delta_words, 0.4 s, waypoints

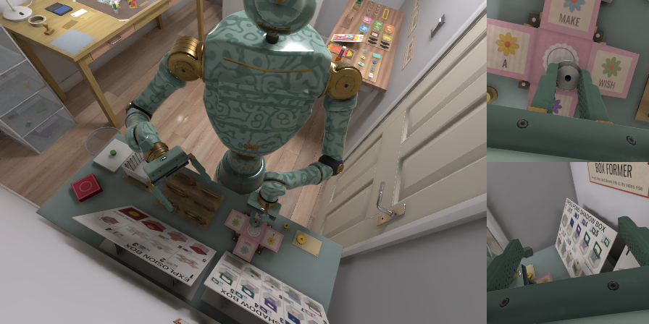R -83 571 242, 69 9 -72, -72 1 -69, 110. L 137 855 251, -16 93 -32, -90 0 44, 24. Base. Camera 963, 9 86 51, 99 -10 0

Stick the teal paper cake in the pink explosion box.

R right 0 L right 2 down 9 near 7 tipaway 0 close 2
